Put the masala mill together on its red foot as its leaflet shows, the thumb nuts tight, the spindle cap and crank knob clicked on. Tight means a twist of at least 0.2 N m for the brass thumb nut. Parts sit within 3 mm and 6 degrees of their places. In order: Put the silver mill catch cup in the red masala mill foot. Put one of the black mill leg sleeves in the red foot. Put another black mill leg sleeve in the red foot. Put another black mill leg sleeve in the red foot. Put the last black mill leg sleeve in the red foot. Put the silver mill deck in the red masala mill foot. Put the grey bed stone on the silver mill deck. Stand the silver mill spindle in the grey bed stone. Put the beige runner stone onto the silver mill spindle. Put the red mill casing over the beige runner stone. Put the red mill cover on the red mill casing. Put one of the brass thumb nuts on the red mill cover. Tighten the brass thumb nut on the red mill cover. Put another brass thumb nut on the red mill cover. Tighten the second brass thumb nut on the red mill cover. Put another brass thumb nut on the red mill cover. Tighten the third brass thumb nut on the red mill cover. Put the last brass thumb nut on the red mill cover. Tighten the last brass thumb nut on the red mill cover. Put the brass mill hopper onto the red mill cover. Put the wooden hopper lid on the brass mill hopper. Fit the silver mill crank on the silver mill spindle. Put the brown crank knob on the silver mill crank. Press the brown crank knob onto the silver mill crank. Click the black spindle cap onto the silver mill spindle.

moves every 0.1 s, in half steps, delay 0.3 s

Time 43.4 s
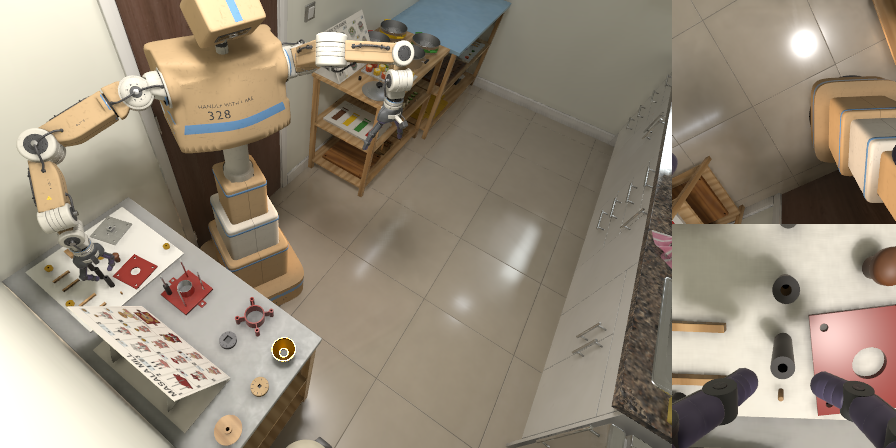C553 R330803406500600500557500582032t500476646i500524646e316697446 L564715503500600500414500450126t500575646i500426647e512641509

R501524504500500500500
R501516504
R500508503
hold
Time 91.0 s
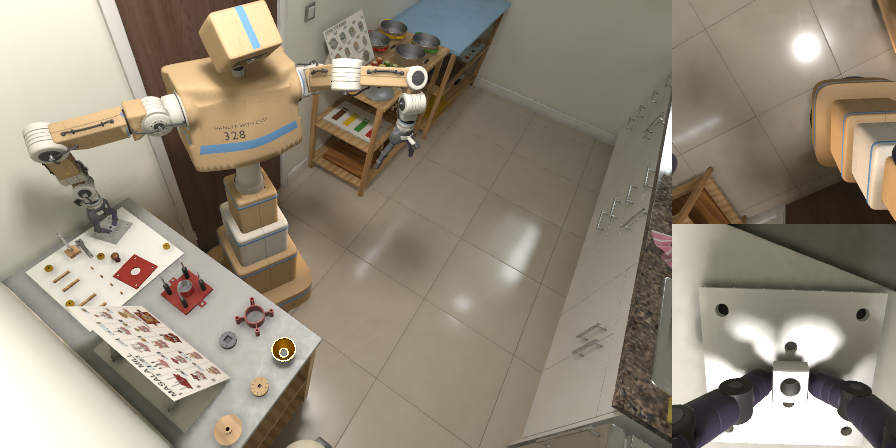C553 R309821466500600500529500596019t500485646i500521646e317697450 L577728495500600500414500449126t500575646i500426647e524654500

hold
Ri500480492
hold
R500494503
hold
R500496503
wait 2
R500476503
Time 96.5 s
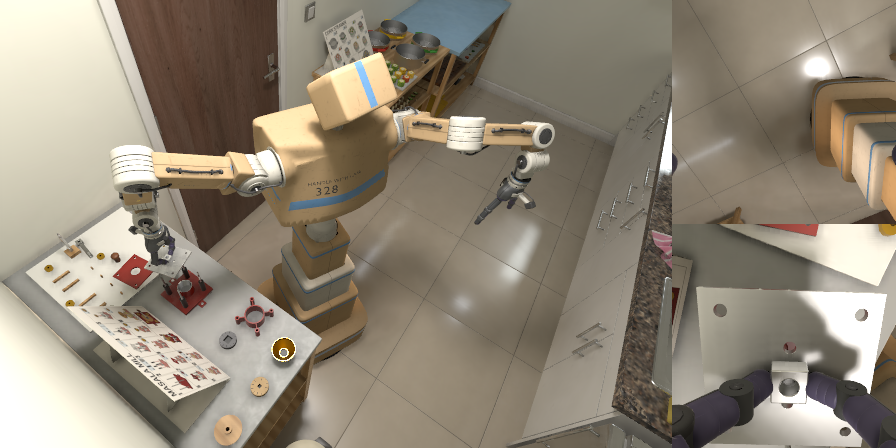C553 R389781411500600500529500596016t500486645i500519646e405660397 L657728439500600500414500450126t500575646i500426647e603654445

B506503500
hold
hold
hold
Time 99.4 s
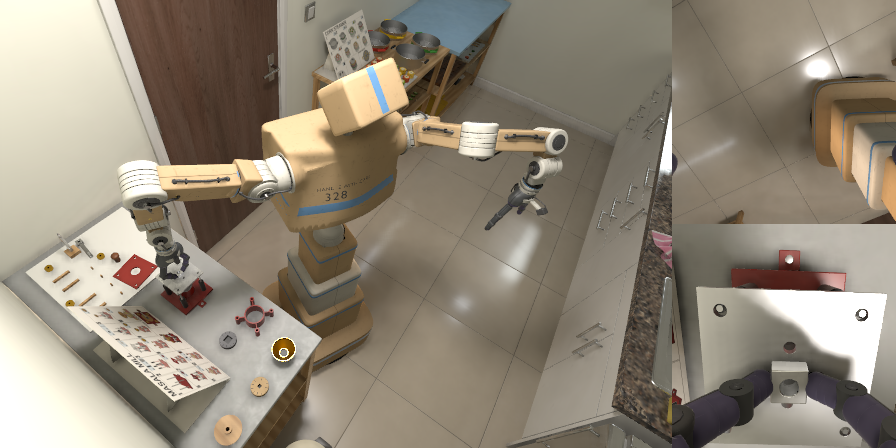C553 R397790403500600500557500582016t500486645i500519646e409667391 L663728435500600500414500450126t500575646i500426647e610654440

R500498503
R500514503
R500532503
R500546503
R500548503
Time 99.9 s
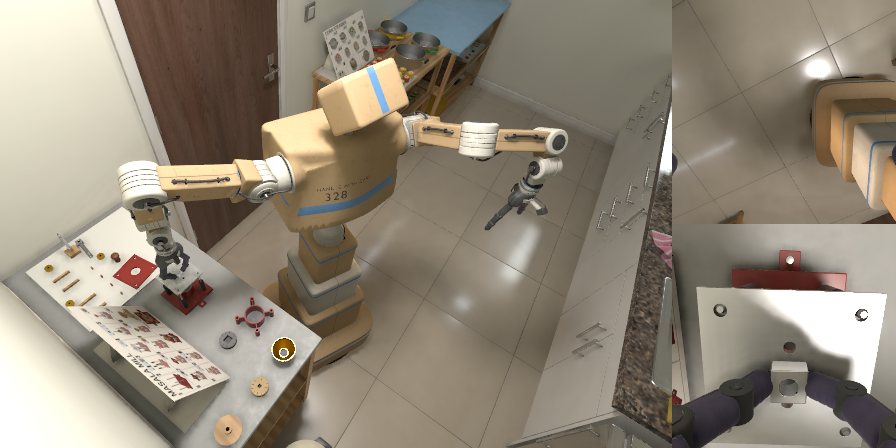C553 R397791403500600500557500582016t500486645i500519646e409667391 L663728435500600500414500450126t500575646i500426647e610654440

R501542501501500501500
R503530503
R501514504
hold
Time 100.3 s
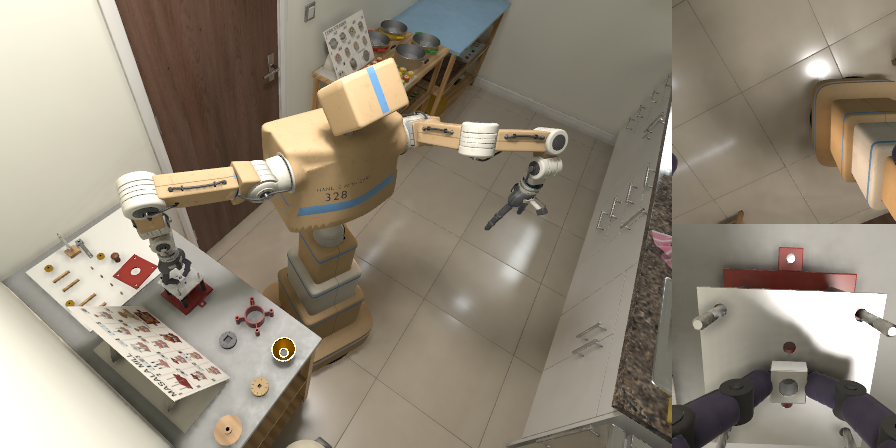C553 R397801403500600500557500582016t500486646i500519646e405677390 L662728434500600500414500450126t500575646i500426647e610654440

hold
hold
Rt500510496i500484494
Rt500503499i500494499
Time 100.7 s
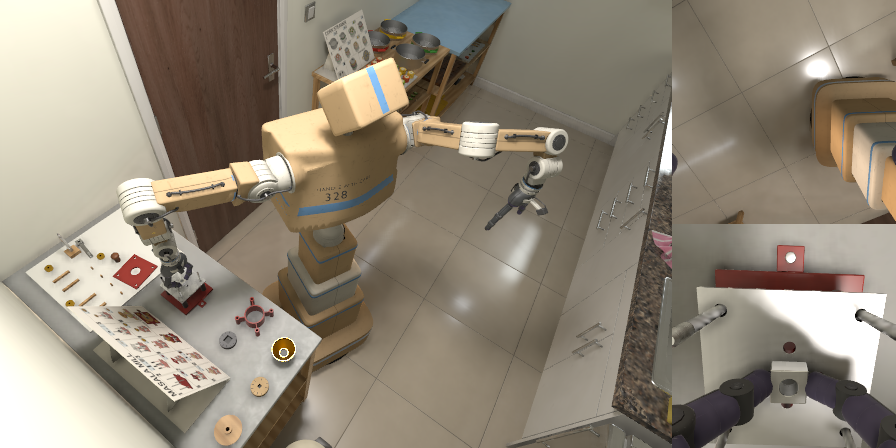C553 R397805403500600500557500582016t500486646i500519646e404681390 L663728435500600500414500450126t500575646i500426647e610654440

Rt500499500i500501500
Rt500497500i500503500
R500500503t500495500i500505500
Rt500490500i500507500
Rt500488500i500507500
R501498501t500489500i500507500
Rt500493501i500506501
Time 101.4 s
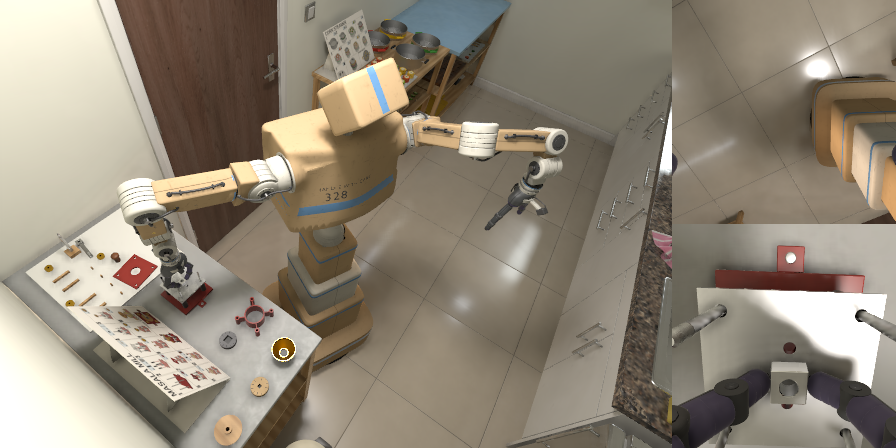C553 R397805403500600500557500582023t500483645i500522646e404681390 L663728435500600500414500450126t500575646i500426647e610654440

Rt500502500i500498500
Rt500510498i500487497
Rt500516496i500479494
Rt500515496i500479494
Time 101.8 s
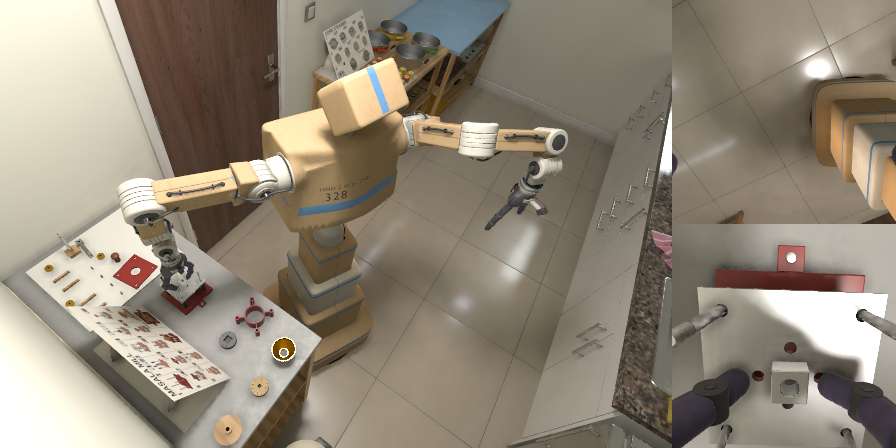C553 R397805403500600500557500582042t500471646i500529646e404681390 L663728434500600500414500450126t500575646i500426647e610654440

Rt500494502i500506503
R500484500t500478503i500521503
R501460499t500466502i500533502
R509438494t500479500i500524500
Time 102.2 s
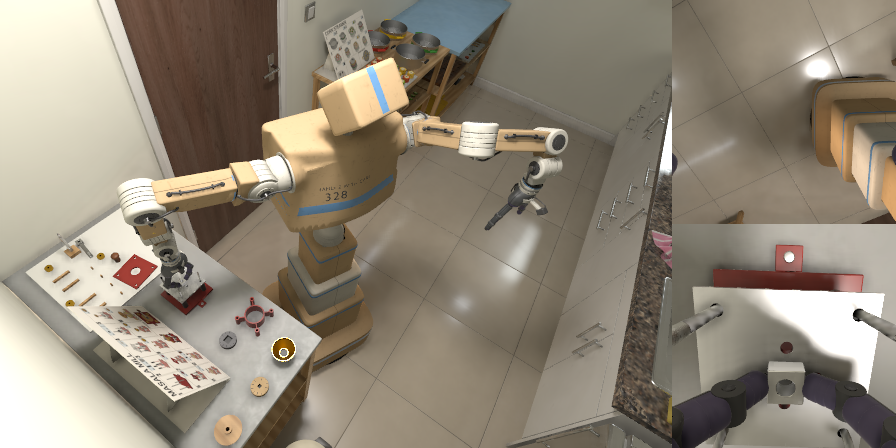C553 R397805403500600500557500582018t500483643i500518644e404681390 L663728435500600500414500450126t500575646i500426647e610654440

R519422485t500493499i500510499
R529428475t500502500i500499500
R539450465i500497500
R540480461
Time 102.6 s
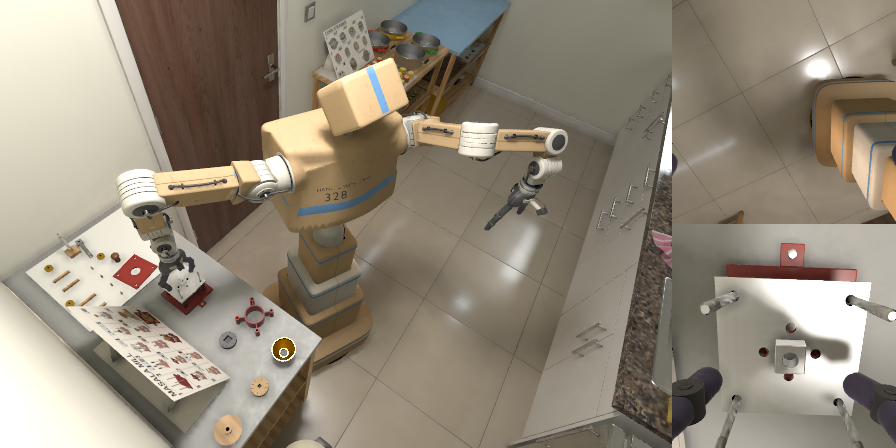C553 R398796402499600500557500582076t500454646i500546647e407673390 L662728434500600500414500450126t500575646i500426647e610654440

R534506464
R529534469
R529562472
R526570478
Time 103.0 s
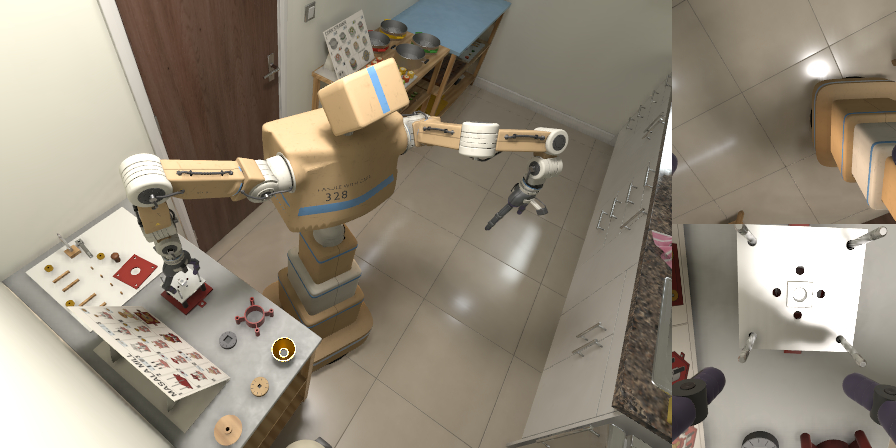C553 R406788394499600500557500582071t500456646i500544647e412662390 L663728434500600500414500450126t500575646i500426647e610654440

R520560483
R513536490
R506512497
R504500501
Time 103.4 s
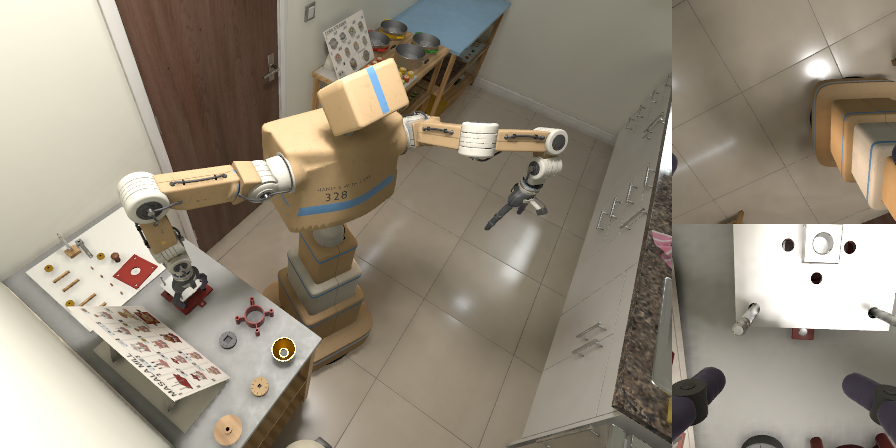C553 R412801387500600501557499582071t500456646i500544647e409673387 L662728434500600500414500450126t500575646i500426647e610654440

hold
hold
B503502500
B512506500
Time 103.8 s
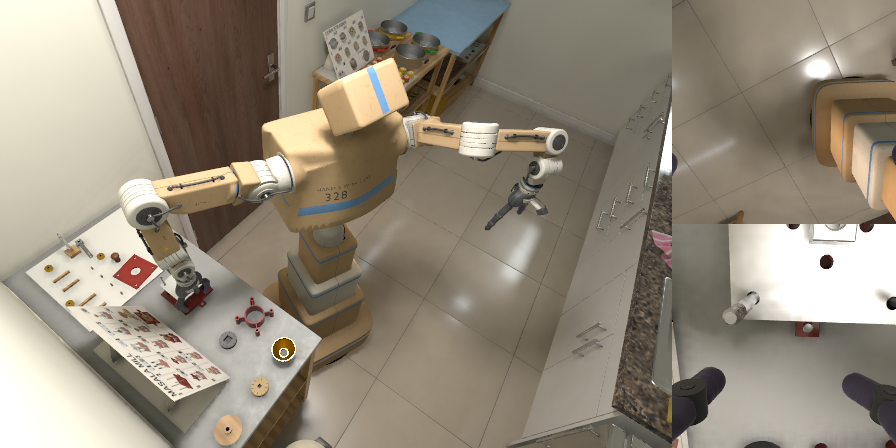C553 R413805386500600500557500582071t500456646i500544647e407678387 L663728435500600500414500450126t500575646i500426647e610654440

B522510501
B527512501
R504496499500500500500 B527513500
B522511500
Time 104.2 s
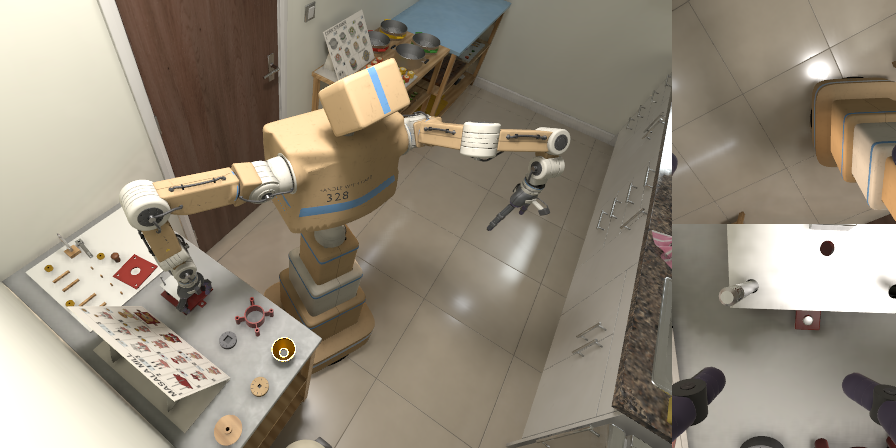C553 R415805385500600500557500582071t500456646i500544647e410678385 L665727433500600500414500450126t500575646i500426647e613654438

B512506501
hold
hold
hold
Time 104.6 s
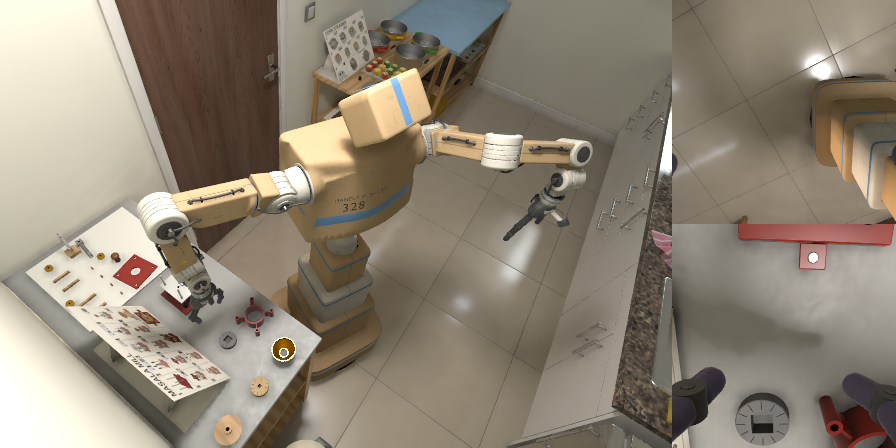C553 R426804377500600500557500582071t500456646i500544647e420678378 L676729425499600500414500450126t500575646i500426647e622654432

hold
hold
hold
hold
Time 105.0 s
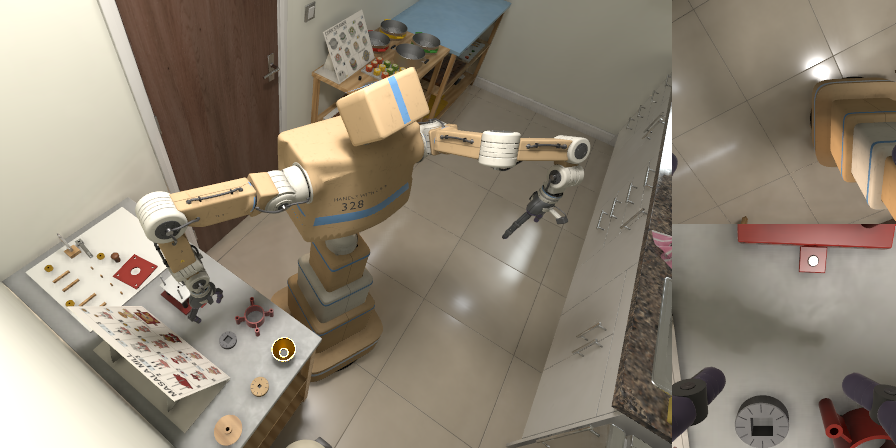C553 R425805377500600500557500582071t500456646i500544647e421678378 L675727427500600500414500449126t500575646i500426647e623654431

hold
hold
R513504490500504500500
R527510476500510500500
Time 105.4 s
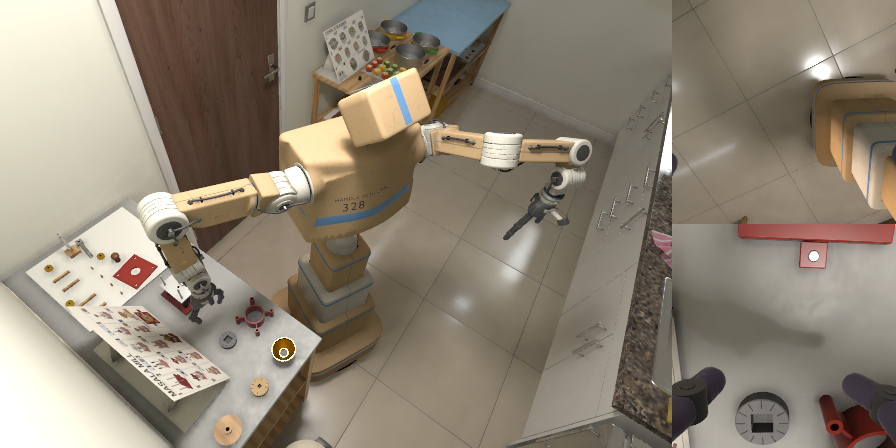C553 R426804377500600500557500582071t500456646i500544647e421678378 L676728426500600500414500449126t500575646i500426647e623654431

R537518464500516500500
R544524454499522501500
R549526453499524501500
R546526455500522500500
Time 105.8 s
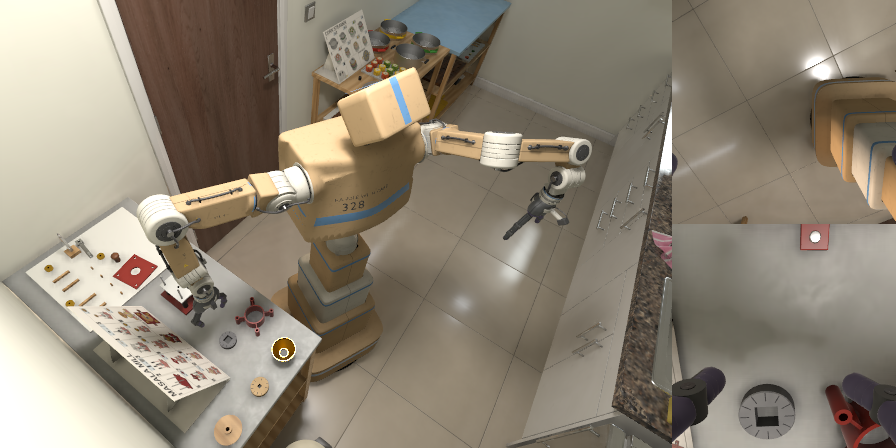C553 R429807373500600500561500579071t500456646i500544647e420680377 L676728426500600500414500449126t500575646i500426647e623654431

R534526466500518500500
R526522478500512500500
R513510490
R504500499
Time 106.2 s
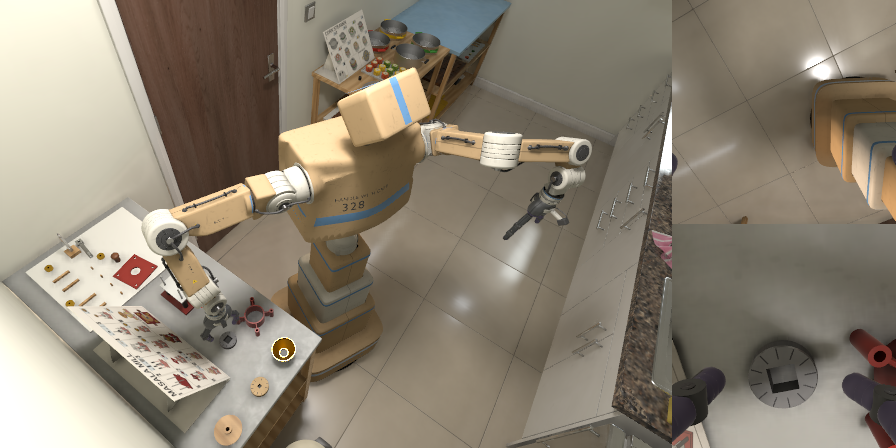C553 R439813363500600500574500568071t500456646i500544647e419691377 L676728426500600500414500449126t500575646i500426647e623654431

R501496501499500501500
hold
hold
R500514503
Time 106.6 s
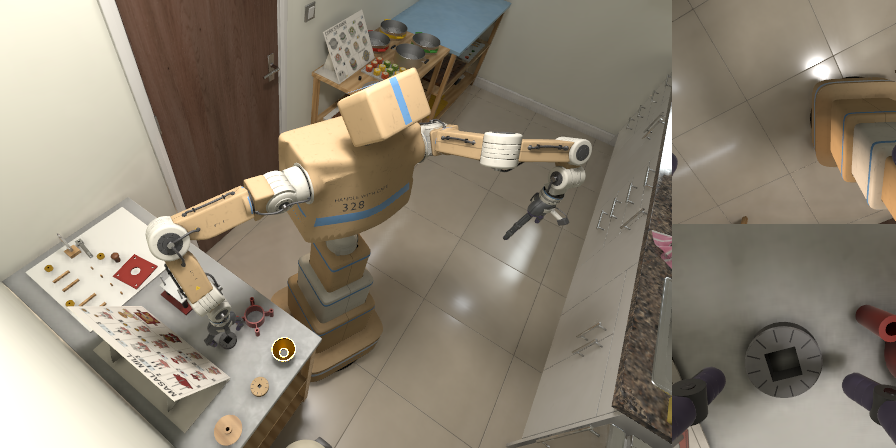C553 R442816360500600500576500565071t500456646i500544647e419697377 L676728426500600500414500449126t500575646i500426647e623654431

R500530503
R500536503
R500534503
R501520504
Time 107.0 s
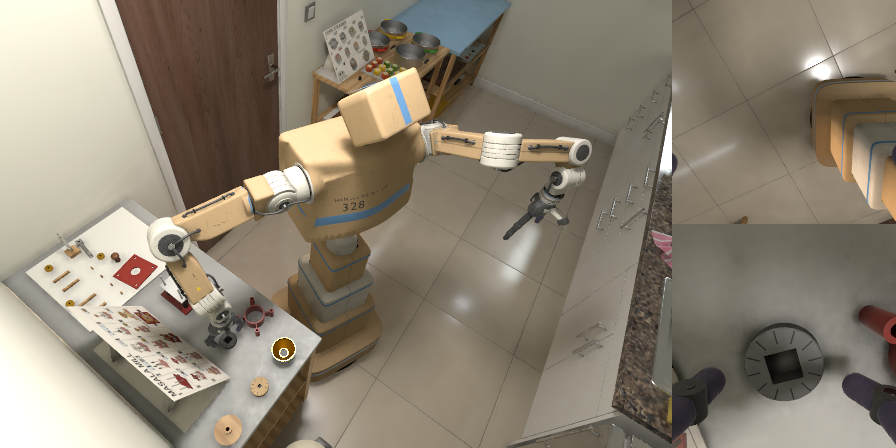C553 R442818360500600500576500565071t500456646i500544647e419698377 L676728426500600500414500449126t500575646i500426647e623654431

hold
hold
hold
hold
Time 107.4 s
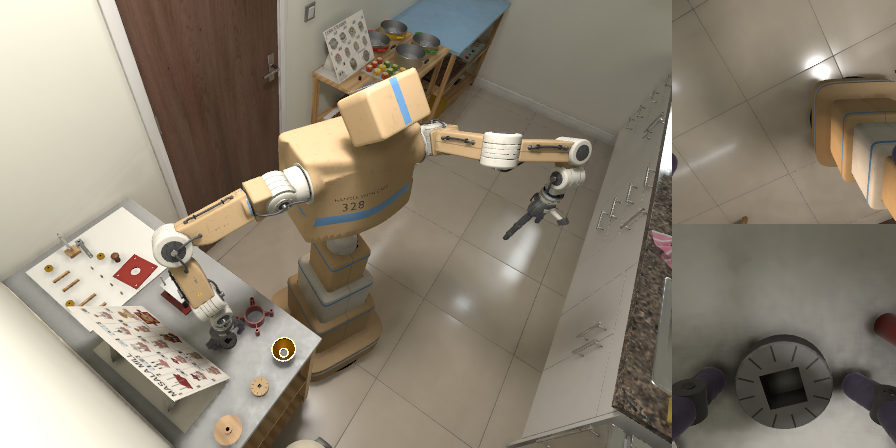C553 R442824361500600500576500565071t500456646i500544647e419706377 L676728426500600500414500449126t500575646i500426647e623654431

hold
hold
R500496500
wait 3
Rt500505500i500495500
hold
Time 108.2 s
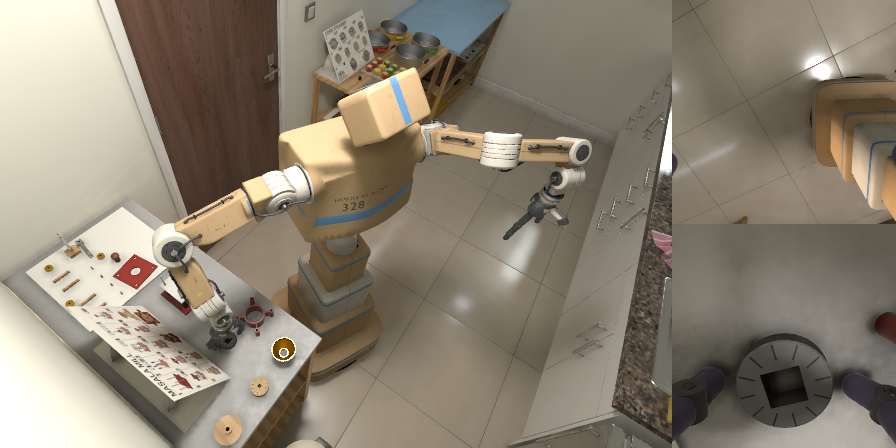C553 R442824360500600500576500565071t500456646i500544647e419706377 L676728426500600500414500449126t500575646i500426647e623654431

Rt500505500i500495500
Rt500505500i500495500
Rt500505500i500495500
Rt500505500i500495500
Rt500505500i500495500
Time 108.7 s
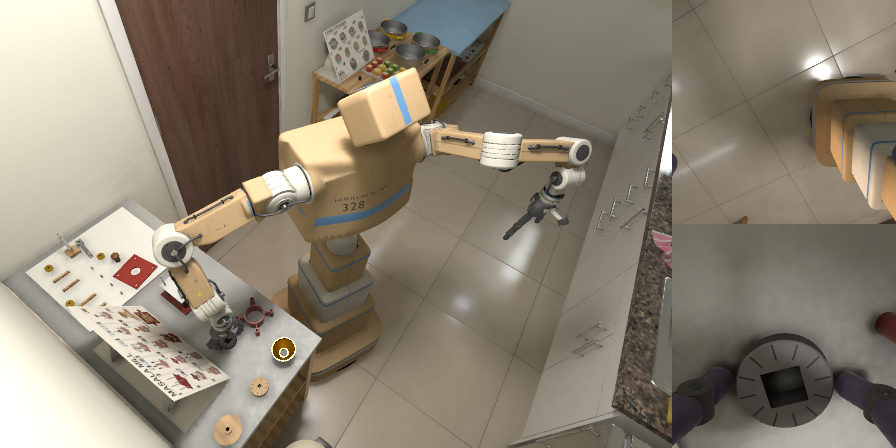C553 R442824360500600500576500565061t500461646i500539647e419706377 L676728426500600500414500449126t500575646i500426647e623654431

Rt500503499
Rt500507499i500490498
Rt500511498i500483497
Rt500511498i500483496
Rt500512497i500482496
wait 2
R496474507
R489450514
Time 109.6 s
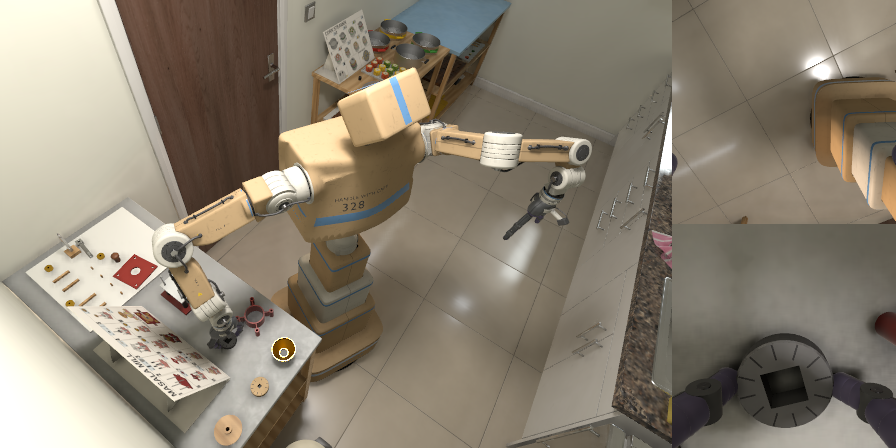C553 R442824360500600500576500565052t500466646i500535646e419706377 L676728426500600500414500449126t500575646i500426647e623654431

R474436528
R460434542500502500500
R446434556
R440436564501502499500
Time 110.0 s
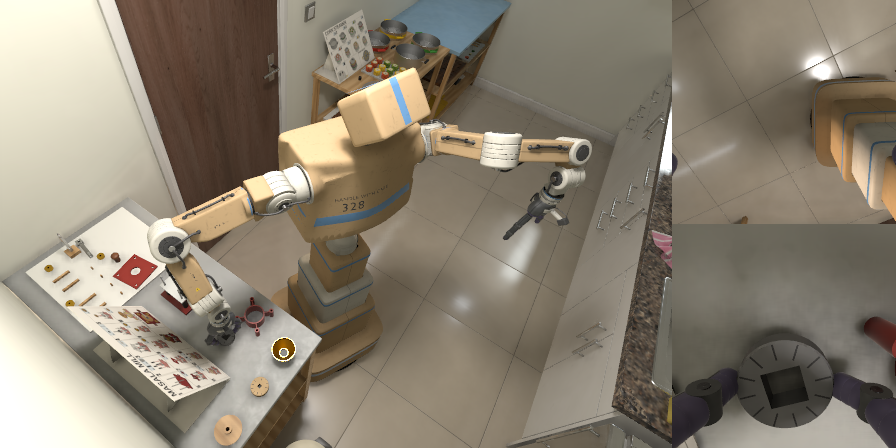C553 R440818362500600500576501565052t500466646i500535646e419700377 L676728426500600500414500449126t500575646i500426647e623654431

R438440563
R436438566499502499500
R436438566499502499500
R437440564
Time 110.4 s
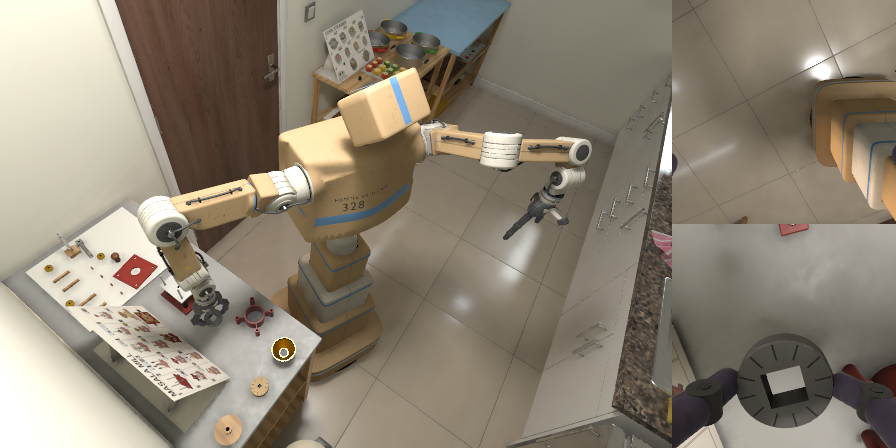C553 R428804374499600500577500564052t500466646i500535646e420680377 L676728426500600500414500449126t500575646i500426647e623654431

R437444564501502499500
R437452564
R440474561500502500500
R443496559
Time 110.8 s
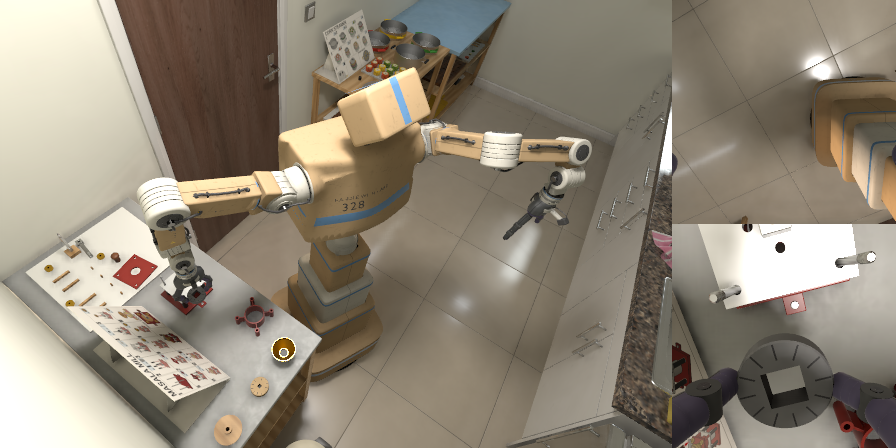C553 R414791388500600500578500563052t500466646i500535646e424667379 L676728426500600500414500449126t500575646i500426647e623654431

R454518548
R468534534
R483546522
R493550513
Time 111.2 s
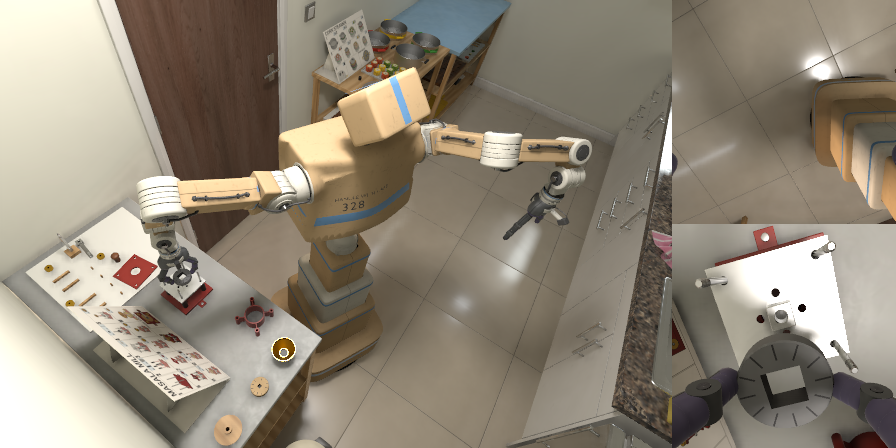C553 R401788400500600500579500562052t500466646i500535646e421668382 L676728426500600500414500449126t500575646i500426647e623654431

R497534506
R500512503
R503500503
R503498503
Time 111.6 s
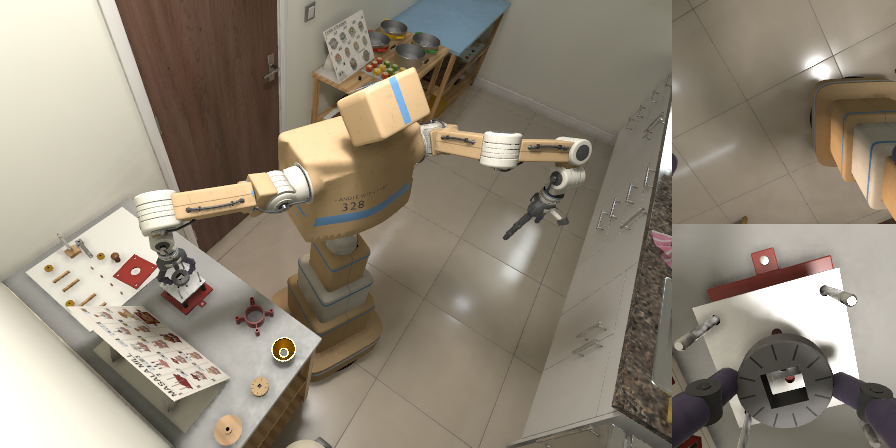C553 R397798404501600500579499562052t500466646i500535646e417680383 L675728426500600500414500449126t500575646i500426647e623654431

R500498503500502500500
hold
R500496503
hold
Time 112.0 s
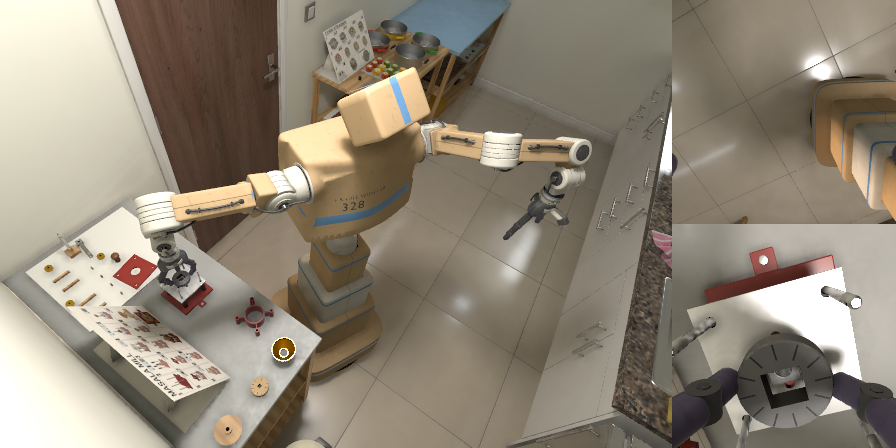C553 R397799404500600500579500562052t500466646i500535646e416681383 L676728426500600500414500449126t500575646i500426647e623654431

R500500503
R499504501
R500506503
R500506503
R500508503
